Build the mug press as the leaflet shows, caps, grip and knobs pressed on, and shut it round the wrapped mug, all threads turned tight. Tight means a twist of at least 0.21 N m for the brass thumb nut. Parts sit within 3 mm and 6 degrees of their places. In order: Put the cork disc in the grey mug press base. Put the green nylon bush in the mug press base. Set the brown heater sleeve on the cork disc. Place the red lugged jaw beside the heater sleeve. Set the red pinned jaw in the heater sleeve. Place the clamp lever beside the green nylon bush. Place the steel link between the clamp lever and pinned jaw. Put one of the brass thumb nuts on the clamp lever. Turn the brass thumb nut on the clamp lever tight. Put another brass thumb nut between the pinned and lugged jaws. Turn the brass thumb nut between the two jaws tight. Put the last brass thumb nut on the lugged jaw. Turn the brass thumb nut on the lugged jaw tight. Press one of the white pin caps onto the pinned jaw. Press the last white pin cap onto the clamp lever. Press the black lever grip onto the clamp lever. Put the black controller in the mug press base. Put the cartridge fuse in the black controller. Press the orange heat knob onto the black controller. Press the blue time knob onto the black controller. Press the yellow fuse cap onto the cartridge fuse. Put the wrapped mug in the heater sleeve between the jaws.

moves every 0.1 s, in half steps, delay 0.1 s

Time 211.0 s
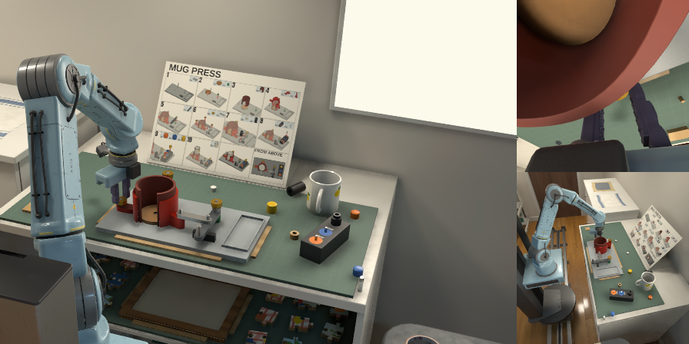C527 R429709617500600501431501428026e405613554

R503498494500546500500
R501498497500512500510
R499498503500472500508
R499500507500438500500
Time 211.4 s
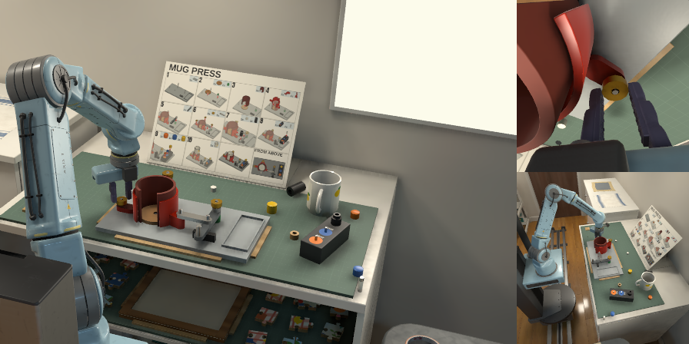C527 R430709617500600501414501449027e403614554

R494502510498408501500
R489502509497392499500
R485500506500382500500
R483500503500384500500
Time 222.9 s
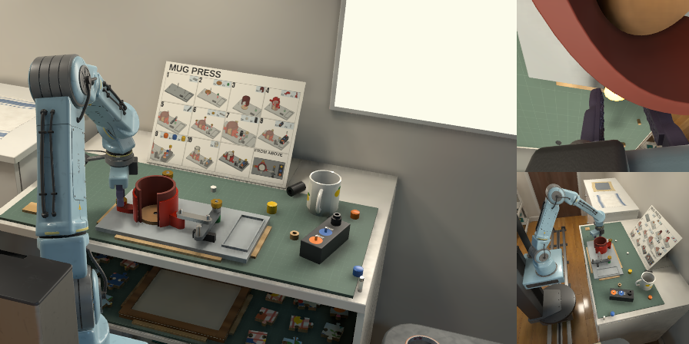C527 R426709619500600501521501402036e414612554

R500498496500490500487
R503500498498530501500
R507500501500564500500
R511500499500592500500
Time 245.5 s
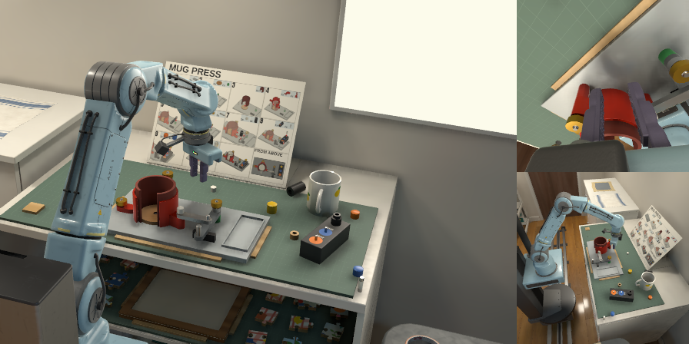C527 R472697629500600501570500428026e438615558

R531554604
R529548592501500497500
R521544566
R512538537
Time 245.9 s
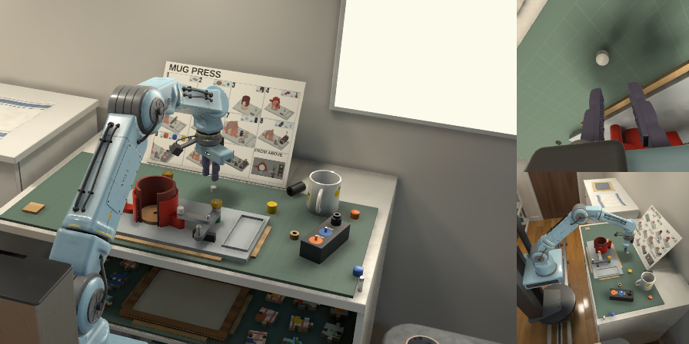C527 R479709651501600500570499428026e446637580

R505522513
hold
hold
hold
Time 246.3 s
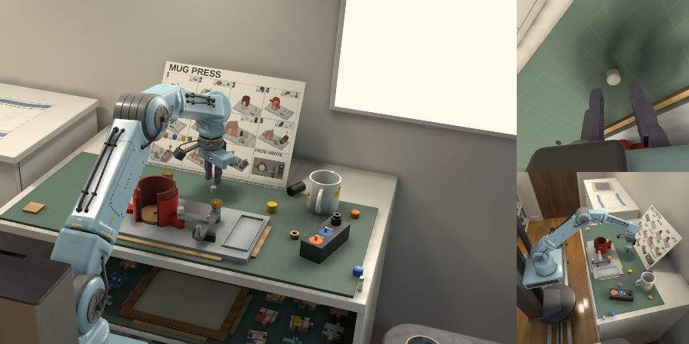C527 R480711653501600501570500428026e446639582

R503512501
R504524500501502502500
R503528498
R502526499
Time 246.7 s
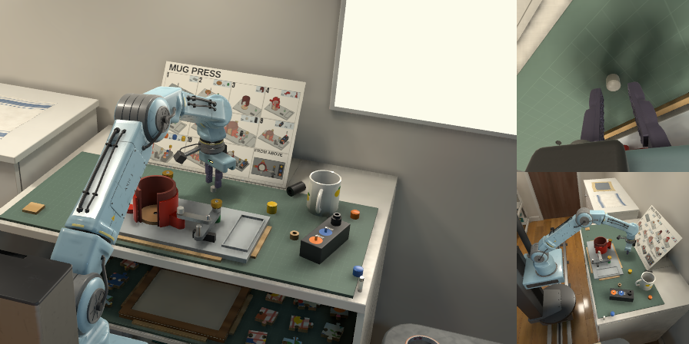C527 R480715652501600501569501428026e447640582

R502518499
R504512495
hold
hold
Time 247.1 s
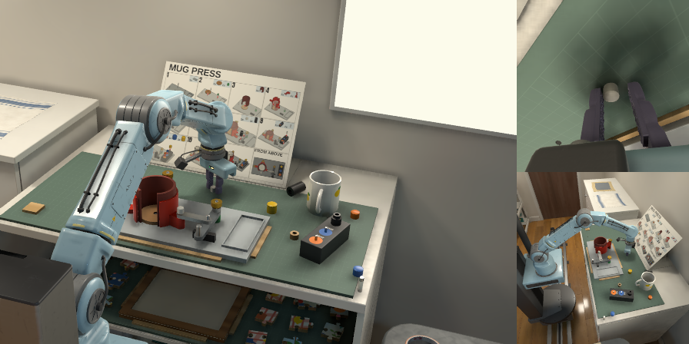C527 R481718652500600501569501428026e448641583

hold
R500500500500500500474
hold
hold
hold
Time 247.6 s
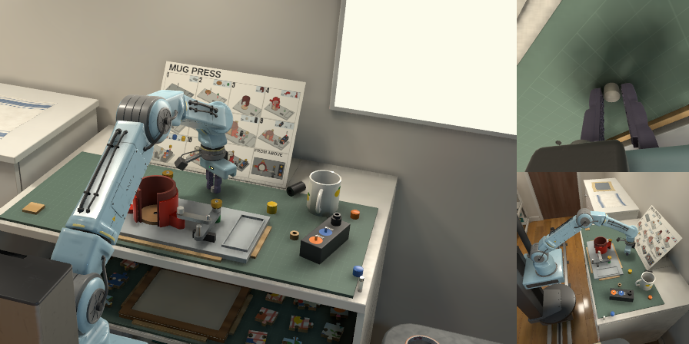C527 R481718652500600501569501428015e448641583

hold
hold
hold
hold
R501480502
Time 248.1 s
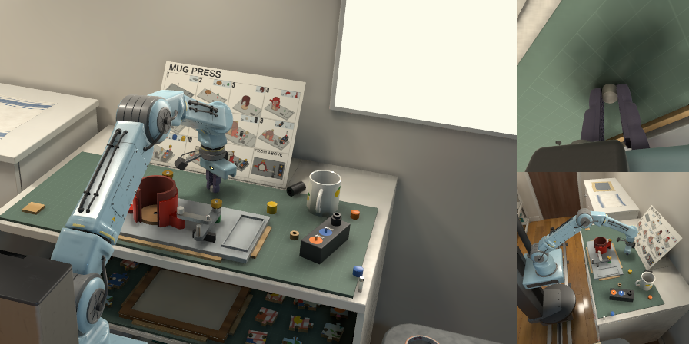C527 R481718652500600501569501428015e448641583

R500460496
R499450470
R501450440
R501450412
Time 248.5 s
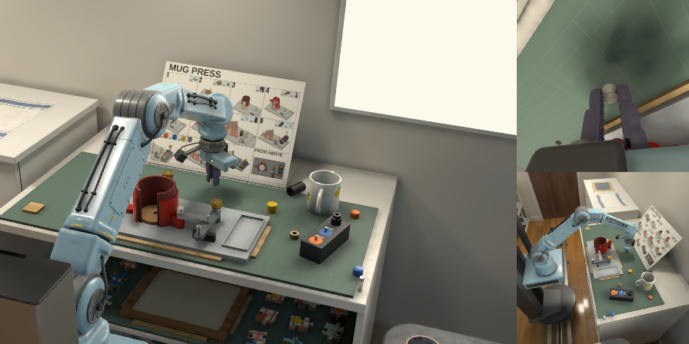C527 R481710648501600502569501428015e447637579

R498454395
R500456385
R501458387
R499458388
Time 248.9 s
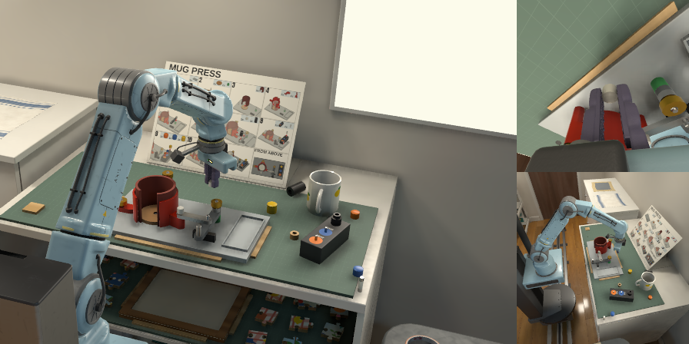C527 R481700625501600502569501428015e444620563

R500458385
R501464392
R500478406
R498504432498502501500
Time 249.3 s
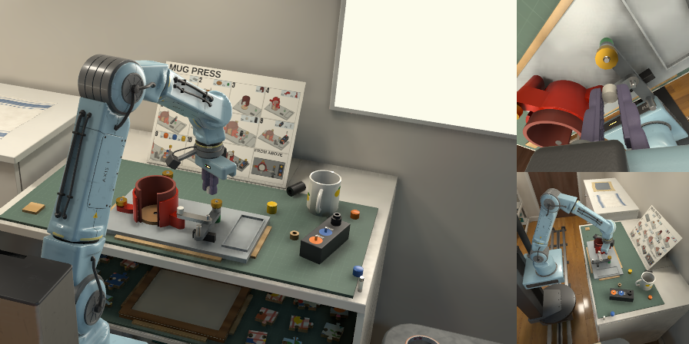C527 R481692599501600502569501428015e439606539

R500528459
R501540481
R501536490
R501520497
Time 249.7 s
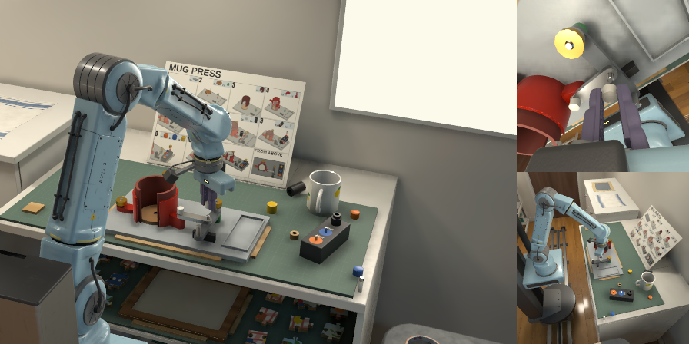C527 R481698593500600501569501427015e439605538

R500506500
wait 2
R500500500
R500504500
R499508498
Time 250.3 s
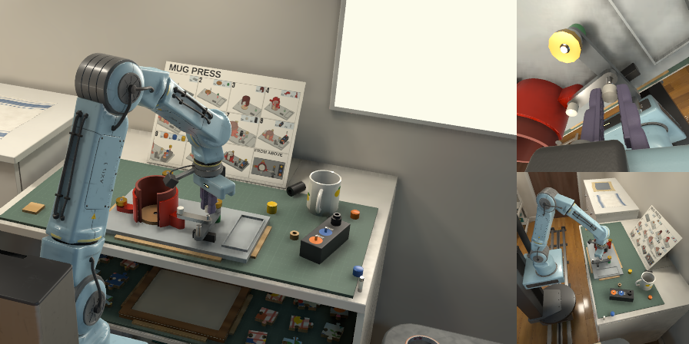C527 R481700593500600501569501427015e440606539

R499510498
R499510498502500499500
R500510500
R500510500
